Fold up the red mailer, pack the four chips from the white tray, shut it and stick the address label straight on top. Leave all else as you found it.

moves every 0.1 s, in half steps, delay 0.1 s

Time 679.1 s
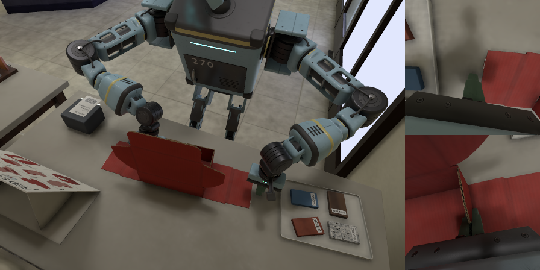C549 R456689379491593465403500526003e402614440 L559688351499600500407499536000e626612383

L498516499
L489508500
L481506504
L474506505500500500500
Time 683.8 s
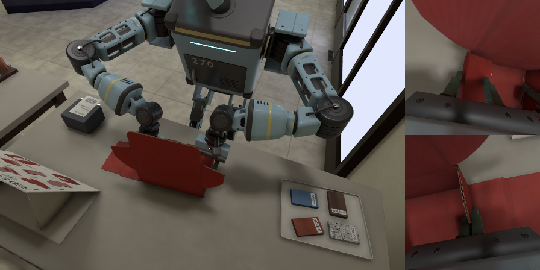C549 R455690379491593465403500526003e402614440 L509674360478590462405490531047e597613372

L505530493496492483489
L507532494
L506534496500498496490
L510534495500500500500
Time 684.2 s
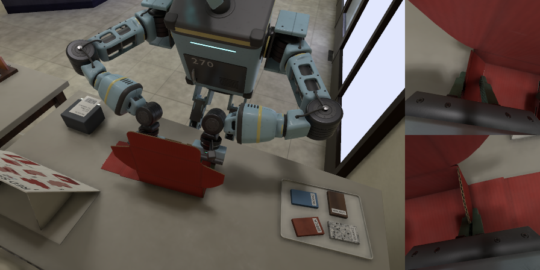C549 R455690379491593465403500526003e402614440 L510679358489590459404500527027e590615372

L508534497502502501495
L512536496
L513532494
L511520494500498500488
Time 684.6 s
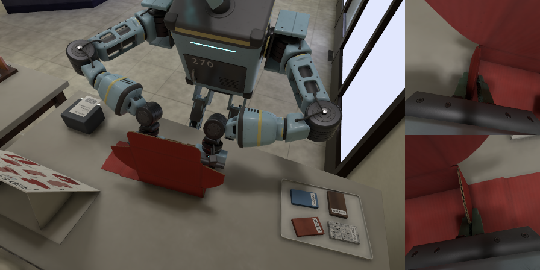C549 R455690379491593465403500526003e402614440 L511684358488590459404499527021e592617372

hold
L503506497501500498500
hold
L503508497
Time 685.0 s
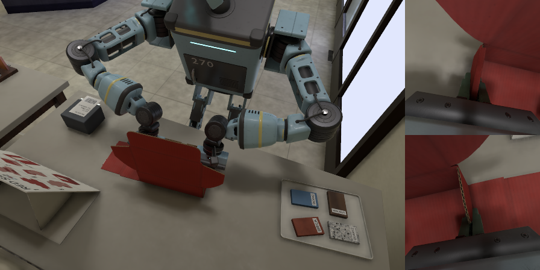C549 R455690379491593465403500526003e402614440 L512686358488590459404499527011e592618372

L503516497
L503528497
L501532496
L501534496
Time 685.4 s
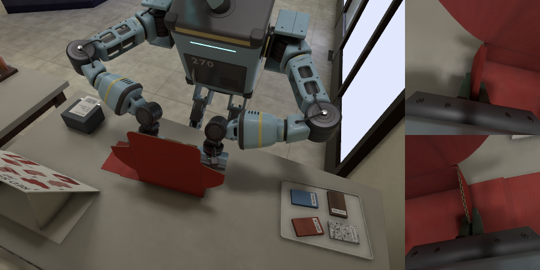C549 R455690379491593465403500526003e402614440 L512687358488590459404500527010e592619372

L501532496
hold
hold
R500512500 L500524496
R500504500502500501511 L500522496
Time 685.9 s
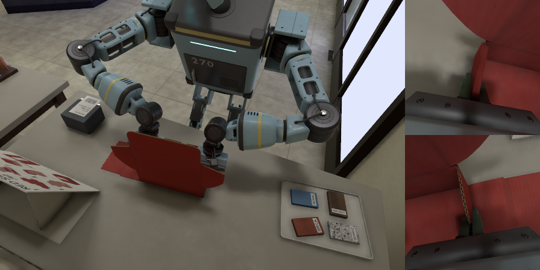C549 R455690379491593465403500526003e402614440 L512688358489591460404500526010e592619372

R500502500
hold
hold
R501496498
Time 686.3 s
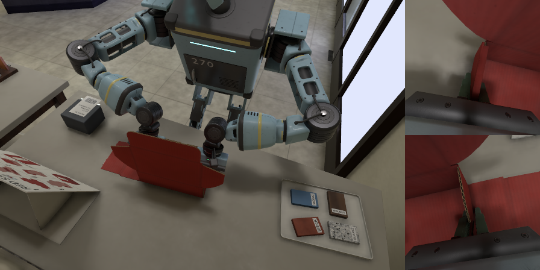C549 R456689379490593466403500526014e402614440 L512688358489591460404500526010e592619372

R501462498
R497424497
R493408495
R484416496503500499486e486448514
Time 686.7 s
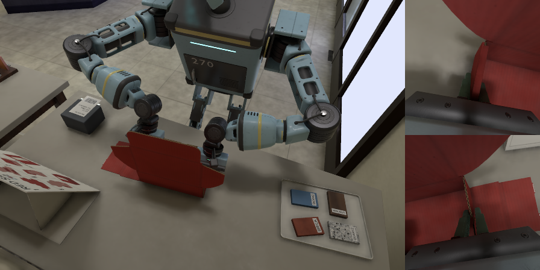C549 R455678379490593465403500526014e401610441 L512688358489591460404500526010e592619372

R454448508510498497500e472460534
R422482523516496498500
R405504529519496495500
R405512529519496495500
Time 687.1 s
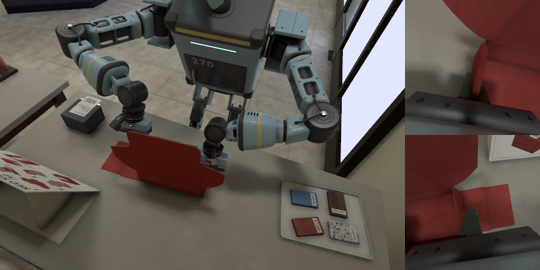C549 R444669382493596472403500524000e395602448 L512688358489591460404500526010e592619372

R409524529521498495500
R412536528520496497500
R413542526520496497500
R417548526521496495500
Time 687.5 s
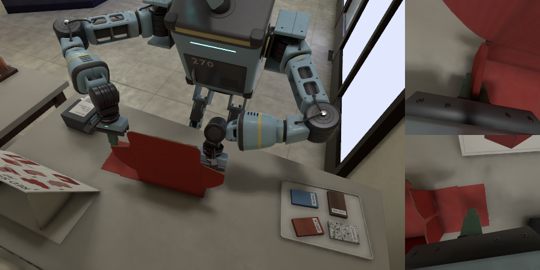C549 R424674389497599486402500521000e388604459 L512688358489591460404500526010e592619372

R431562518519496495500e496516509
R450576513519498496500
R474560505511498498500
R492538499
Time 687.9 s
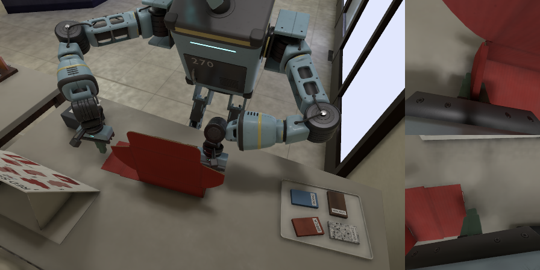C549 R411688393500600500402500519000e387608462 L512688358489591460404500526010e592619372

R499520497
R501516498
R508510495
R518508492
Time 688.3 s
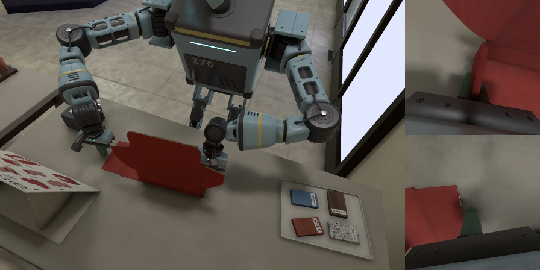C549 R411691393500600500402500519000e388610461 L512688358489591460404500526009e592619372

R526508489
R526508489
R518508492
hold
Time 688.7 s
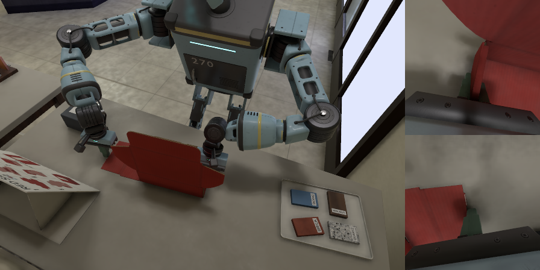C549 R414691392500600500402500519000e389610459 L512688358489591460404500526010e592619372

R510508495
hold
hold
R513508494
R516508493
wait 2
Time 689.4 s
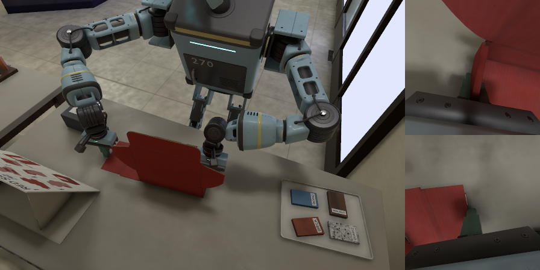C549 R414691392499600500402499519000e389610459 L512688358489591460404500526010e592619372

R513506494
R512504496
R510500495
R512494496497500497500
R513484494485498490500
R514476492470496484500
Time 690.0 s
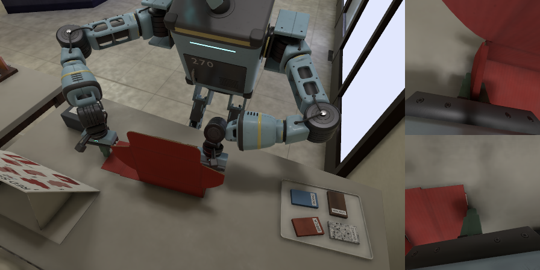C549 R414690392499600499402500520000e389610459 L512688358489591460404500526010e592619372

R518470492462496481500
R521468491463496479500
R528470489466498478500
R532474489471504476500
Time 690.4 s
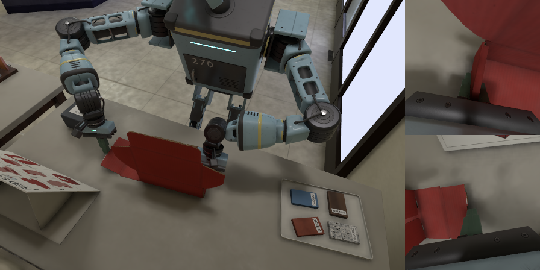C549 R416684391511596473403516516000e384610472 L512688358490591461404500526010e592619372

R539476487477506472500
R546480488483506472500
R548482487491498479500e499498502
R541478484493490491520
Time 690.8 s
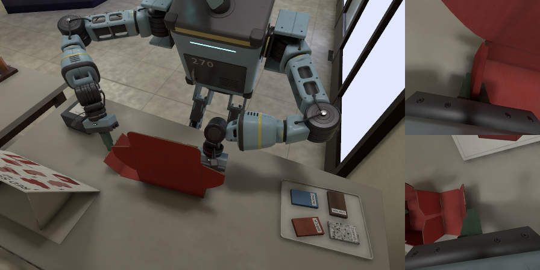C549 R423678389526587458408535517000e382611481 L512688358489591461404500526010e592619372

R531470480498492499500
R526464482505498504537
R531454482506504511500
R542450480505506515529
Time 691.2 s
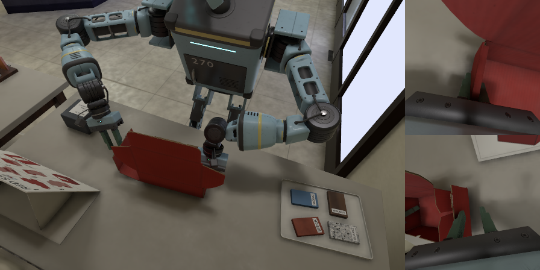C549 R429671387527587459407535513040e382609477 L512688358490591461404500526010e592619372

R556458479503506514500
R564472478504506512524
R567492477503504510500e527484431
R564508478502502507500
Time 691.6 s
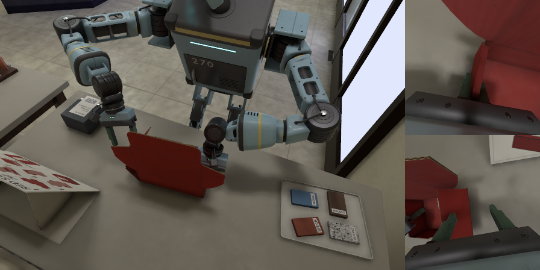C549 R442663383516591461405525518080e386605466 L512688358490591461404500526010e592619372

R554520478499502504500
R544526481495500502500
R531528482490500503500
R520528482492500503480
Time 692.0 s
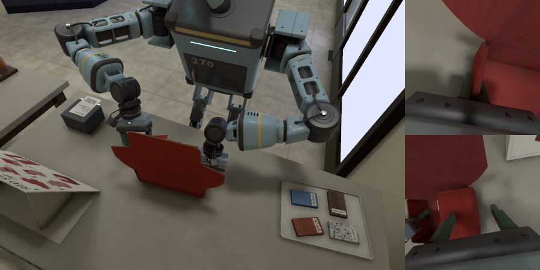C549 R453667379514590458404523518080e391605455 L512688358489591461404500526009e592619372

R517522483494500504500
R520518482495502507470
R518514481499504508500
R513512484501504509500
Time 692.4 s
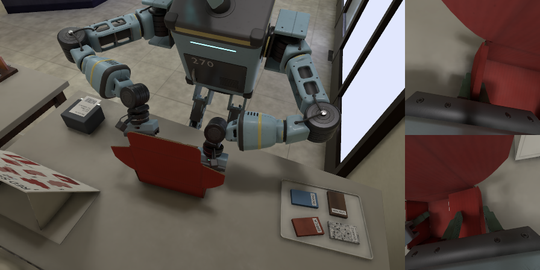C549 R458671376510588454404520518047e394608450 L512688358490591461404500526010e592619373

R507514488503504510500
R499518491504506512500
R497522492505508515500
R496526494505508515495
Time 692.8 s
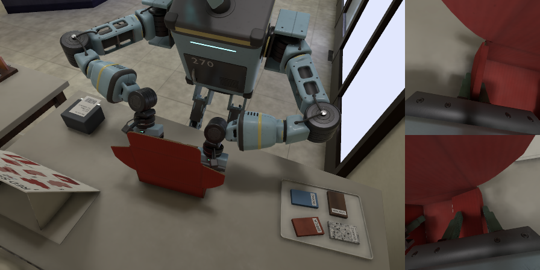C549 R459673374502590456403512522047e398608444 L512688358490591461404500526010e592619372

R493528495504508517500
R493530497504508517487
R492532499
R496536500501500503490
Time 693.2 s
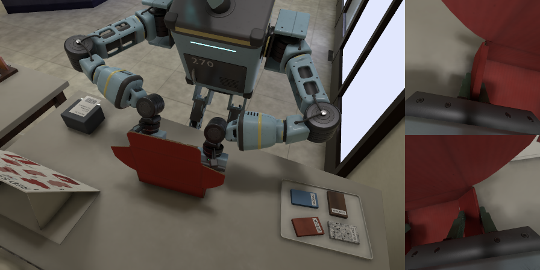C549 R457678374488590459404500528033e403609439 L512688358490591460404500526010e592619372

R491536501
R493536502503500499494
R489538502503500499500e499510502
R489536502503500499487
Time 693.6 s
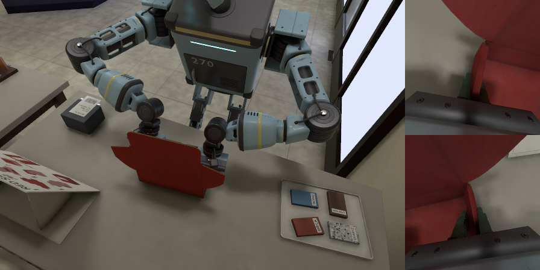C549 R456683374488590459404500527022e403612439 L512688358489591461404500526009e592619372

R489522500
hold
hold
R498514499
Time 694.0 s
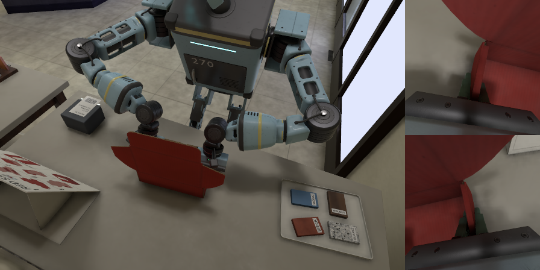C549 R455686375488590459404500528012e402613440 L512688358489591461404500526009e592619372

R498524499500500500497
R498532499
R500534500503500499500
R500536500
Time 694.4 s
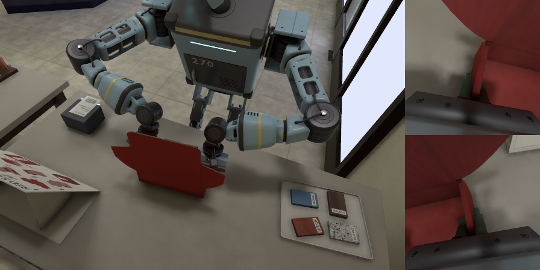C549 R454687375488590459404500528011e402614440 L512688358489591461404500526009e592619372

R500536500
hold
R499532497
hold
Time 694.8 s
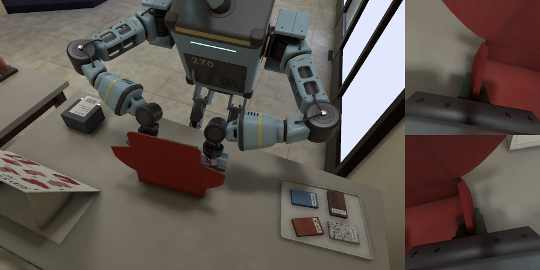C549 R455688375489591460404500528011e403614440 L512688358489591461404500526009e592619372

hold
R498534495
R496538494
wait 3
R496518494
R498504495497498501496
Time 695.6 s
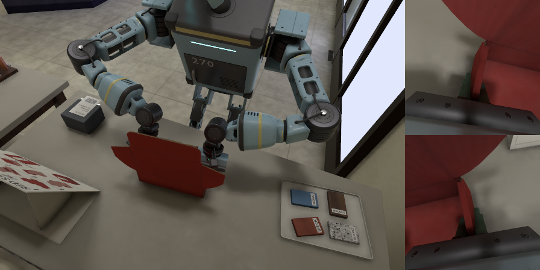C549 R455688375489591461404500528011e403614440 L512688358489591461404500526009e592619372

R498500493
hold
hold
hold
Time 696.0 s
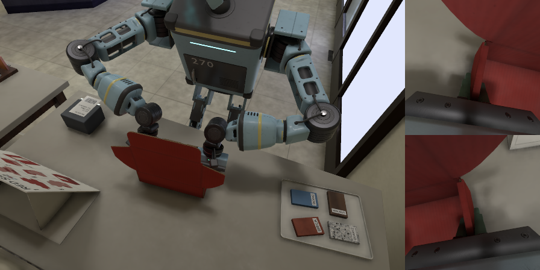C549 R454688375489591461404500527009e402614440 L512688358489591461404500526009e592619372

R496506494
R493510495
R492516493
R491522490
R494530493
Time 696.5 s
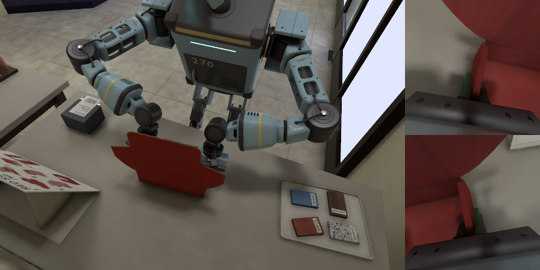C549 R454688375489591461404500527009e402614440 L512688358489591461404500526009e592619372

R497536497
R497536497
hold
hold
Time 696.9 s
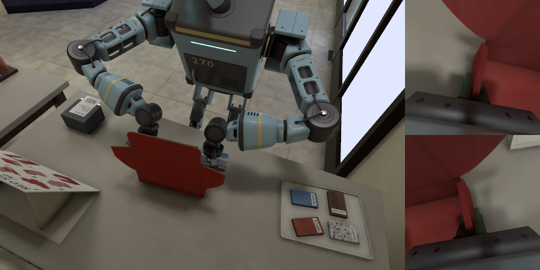C549 R454688375489591461404500528009e402614440 L512688358489591461404500526009e592619372

R497518497 L497510492
R497504497497500501519 L497500490497502503518
R497500497 L495498490
hold
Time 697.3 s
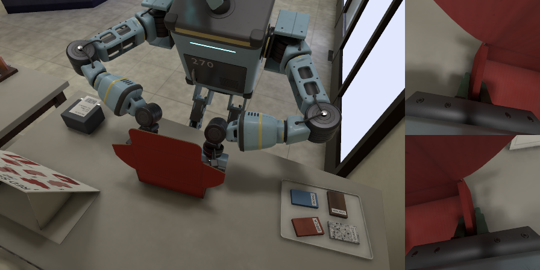C549 R454688375488591461404500528022e402614440 L512687357489591461404500527022e592619372

L499502497497500501500
R498500499 L500498500500500500500
R502474507505500498500 L502474507507500498500
R505446515515500495500 L505444515514502497500
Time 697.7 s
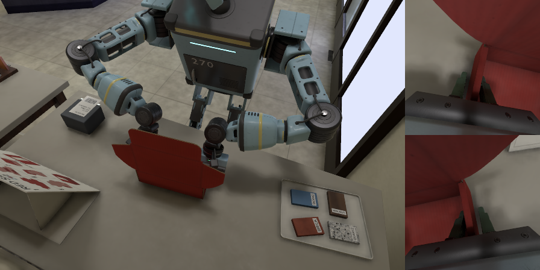C549 R454687375488591461404499528028e402614440 L512686357489591461404500527027e592619372

R507430520517500494500 L507428522517502494500
R509430527519500495500 L509430527519500495500e506454496
R511436532519500495500 L510436534519500495500
R507442537520502493472 L517444534519498495540
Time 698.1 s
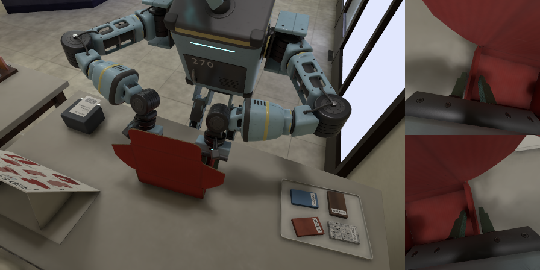C549 R456672380492596473404500528028e401606440 L514671362492596473404499527027e594611371

R482462536517512494500 L537466516514486497540
R455480528513524494500e475484531 L557486492509470499540
R441490524511530494500e473490537 L570498480506462502531
R439490524509530493500e471494542 L571498478506462502500
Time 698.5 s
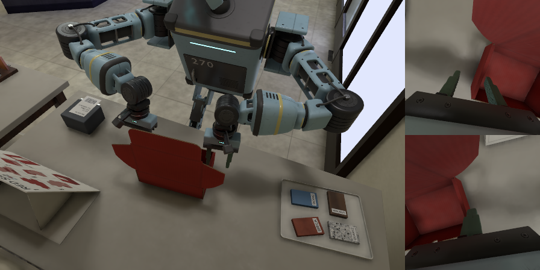C549 R450665387494599484408501539000e398601444 L523665364496598481401498513063e600606372

R439490524509530493500 L571498478506462502500
R441490524510530495500 L569498477506464502500
R439490524510530495500 L571498478504464501500
R440490522510530495500 L570498480504462501500
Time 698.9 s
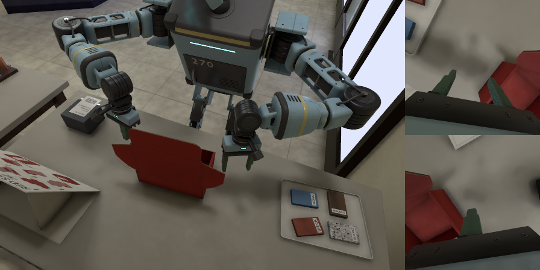C549 R438662392496600493419501558000e392600453 L538664360498599484401496485072e613606376

R439490524511530494500 L570500480506462502500
R446490522509526493500 L570500480506462502500
R464494514506516496500 L572502481504462501500e552496531
R487498506502506501500 L572504481504462501500e550494532
